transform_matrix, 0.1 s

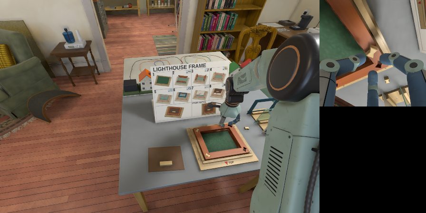R 439 -223 74, 0 -17 -99, 51 -85 14, 28, tips 0 -22 147, 19 11 147, -19 11 146. Base. Camera 53 197 659, 69 -11 -72, -17 -99 0
matrix: 0.857 0.515 0.004 0.439 0.508 -0.845 -0.166 -0.223 -0.082 0.145 -0.986 0.074; gripper: 0.028; thumb: 0.000 -0.022 0.147; index: 0.019 0.011 0.147; middle: -0.019 0.011 0.146
base: 0.000 0.000 0.000

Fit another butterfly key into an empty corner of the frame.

matrix: 0.921 0.391 -0.007 0.439 0.387 -0.915 -0.114 -0.223 -0.051 0.102 -0.993 0.074; middle: -0.019 0.011 0.147
